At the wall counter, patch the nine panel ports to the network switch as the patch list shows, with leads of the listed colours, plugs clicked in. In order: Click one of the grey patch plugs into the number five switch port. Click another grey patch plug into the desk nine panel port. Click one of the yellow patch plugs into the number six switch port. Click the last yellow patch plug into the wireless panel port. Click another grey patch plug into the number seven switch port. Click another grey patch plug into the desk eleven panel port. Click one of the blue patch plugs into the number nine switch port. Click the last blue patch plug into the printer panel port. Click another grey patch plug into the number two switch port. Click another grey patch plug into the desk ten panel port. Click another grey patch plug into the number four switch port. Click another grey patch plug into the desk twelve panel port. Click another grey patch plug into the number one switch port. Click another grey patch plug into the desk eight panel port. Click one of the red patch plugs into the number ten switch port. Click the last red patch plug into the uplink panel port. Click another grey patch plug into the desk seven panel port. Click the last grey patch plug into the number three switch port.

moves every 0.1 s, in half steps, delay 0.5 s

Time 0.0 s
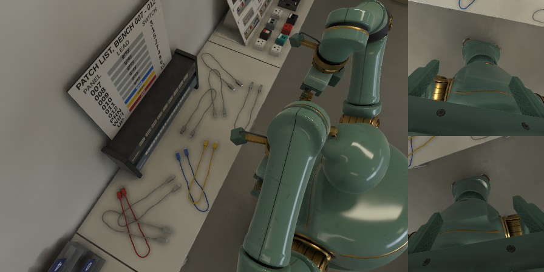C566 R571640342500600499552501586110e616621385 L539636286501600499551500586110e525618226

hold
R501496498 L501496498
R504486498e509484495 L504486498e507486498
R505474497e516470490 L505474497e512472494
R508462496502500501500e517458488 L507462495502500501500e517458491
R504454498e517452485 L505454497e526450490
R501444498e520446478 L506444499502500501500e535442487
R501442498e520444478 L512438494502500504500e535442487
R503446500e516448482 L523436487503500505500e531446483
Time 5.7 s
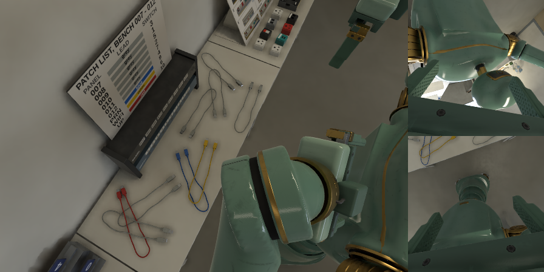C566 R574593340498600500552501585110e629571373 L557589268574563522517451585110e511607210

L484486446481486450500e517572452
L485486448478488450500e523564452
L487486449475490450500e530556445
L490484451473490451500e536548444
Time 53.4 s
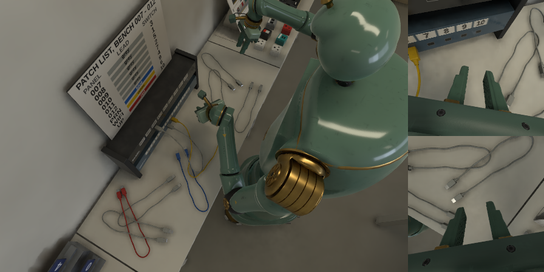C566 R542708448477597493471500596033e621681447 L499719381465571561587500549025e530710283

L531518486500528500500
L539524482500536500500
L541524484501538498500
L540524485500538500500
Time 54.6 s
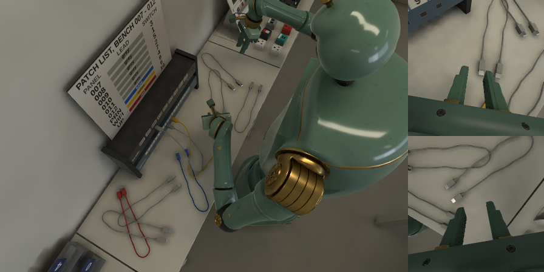C566 R542708448477597493471500596033e621681447 L512727376493571570600500510025e521706267

L521542483500524497500
L499534469
L483522454
L483508464
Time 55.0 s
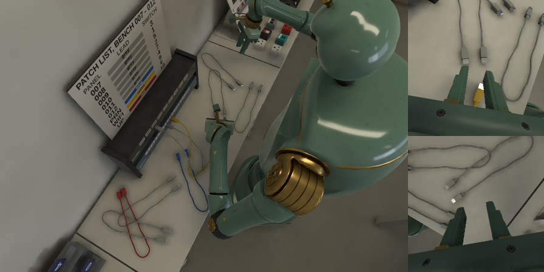C566 R542708448477597493471500596033e621681447 L520732373511571570599501484025e516703263

L492502484
hold
hold
L505506507499502502500
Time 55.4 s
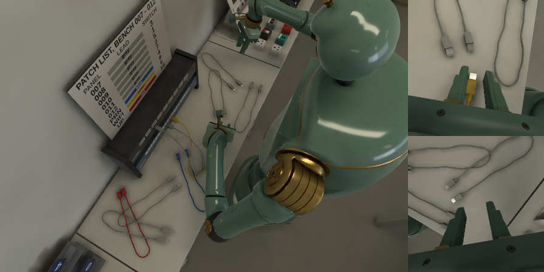C566 R542708448477597493471500596033e621681447 L523740369523571567594500467025e513701260

L507514513
L507520513
L504522508
L502514504
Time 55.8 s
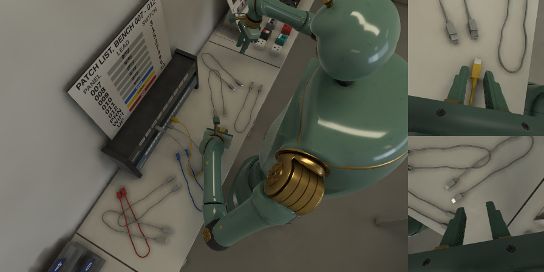C566 R542708448477597493471500596033e621681447 L521741364523570567595500467025e513699255

hold
hold
L500498500500498500475
hold
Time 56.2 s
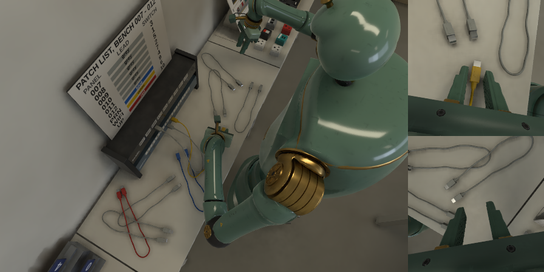C566 R542708448477597493471500596033e621681447 L522744366524571566594500467025e513700257

hold
hold
hold
L501500498
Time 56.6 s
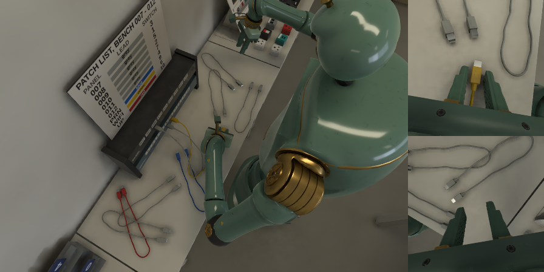C566 R542708448477597493471500596033e621681447 L522746367523571566594500467025e514701258

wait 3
Le492496501
Le474484500
L500498500e460474502
Le455470505
L500492510502496501500e467480510
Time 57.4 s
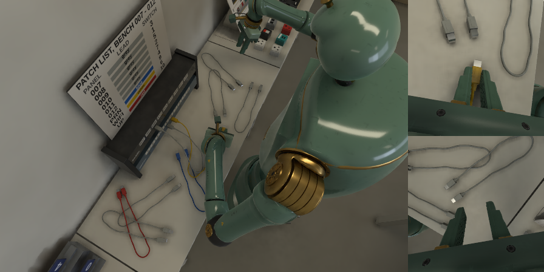C566 R542708448477597493471500596033e621681447 L522745367523571567595500467014e514701258

L500476533502480501500e498506522
L500456551500466500500e528530535
L501444554500460500500
L495438545499458502500
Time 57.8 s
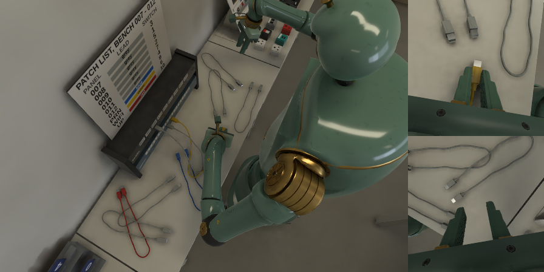C566 R542708448477597493471500596033e621681447 L522745367523571567595500468014e510698258

L485434529500458503500
L474436517502458501500
L465442513502458501500
L459450513500458500500
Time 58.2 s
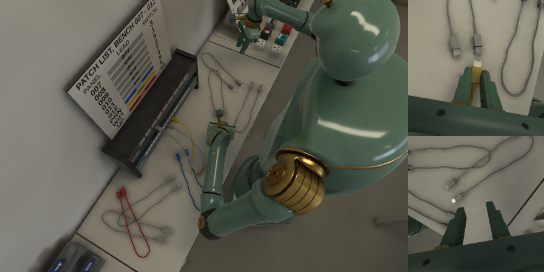C566 R542708448477597493471500596033e621681447 L522739374512571569598500483014e509698262

L459454513500460500500
L459456513500460500500
L458454515499458502500
L458454515499458502500
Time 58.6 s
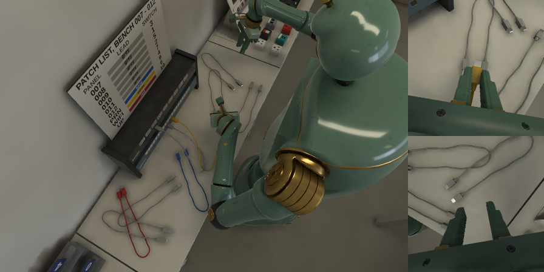C566 R542708448477597493471500596033e621681447 L519727380492571570599500512014e516704270

L459454516499458502500
L460456515500460500500
L459454513500458500500
L459456513499458502500e518484575
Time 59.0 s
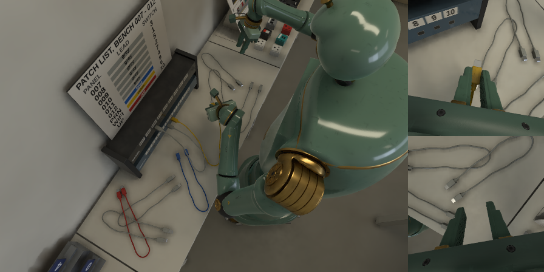C566 R542708448477597493471500596033e621681447 L510717383472571565592500540014e522708279

L458456515499460502500e504478572
L459464516500462503500e492474562
L463482514502466501500e487476546
L467506512500474503500e485482526
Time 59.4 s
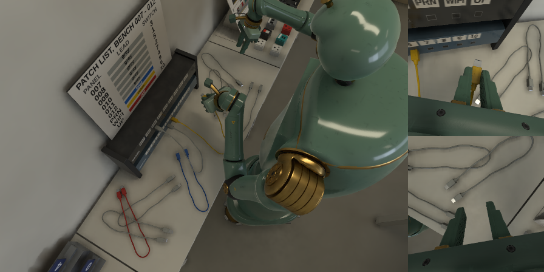C566 R542708448477597493471500596033e621681447 L501708386455571554576500564014e530709294

L470530512500486500500e479492504
L476538511
L486524504
hold
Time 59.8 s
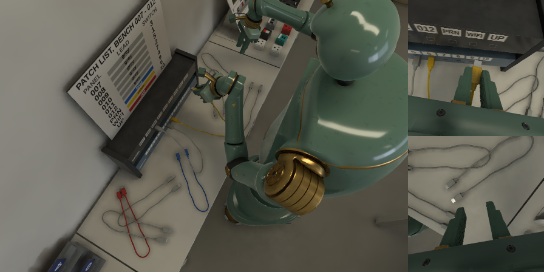C566 R542708448477597493471500596033e621681447 L493700389441571539555500584014e532705308

L501500498
hold
L497500500
L496500502
